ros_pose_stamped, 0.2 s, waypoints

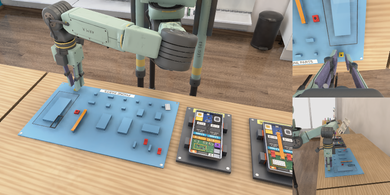R 500 -268 899, 0 0 -100, -9 -100 0, 23. Camera 1107 159 1433, -73 -20 -66, -26 97 0
pose: {position: {x: 0.5001, y: -0.2681, z: 0.8987}, orientation: {x: 0.999, y: -0.047, z: -0.001, w: 0.002}}
gripper: {position: 0.0228}

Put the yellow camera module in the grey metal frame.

pose: {position: {x: 0.5008, y: -0.2681, z: 0.8845}, orientation: {x: 0.999, y: -0.047, z: -0.001, w: 0.002}}
